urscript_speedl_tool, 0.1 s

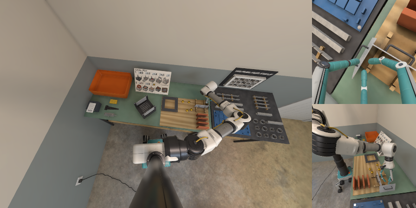R 588 1075 493, 34 94 -5, -93 34 11, 26, tips 0 -19 199, 17 9 199, -17 10 200. Base. Camera 1975, -1 92 39, 100 1 0

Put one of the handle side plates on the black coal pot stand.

speedl(in_tool([-0.002, -0.004, 0.064, 0.00, 0.00, 0.00]), a=5)
rq_move(218)
set_thumb([0.000, 0.000, 0.000])
set_index([0.000, 0.000, 0.000])
set_middle([0.000, 0.000, 0.000])
set_base([0.000, 0.000, 0.00])
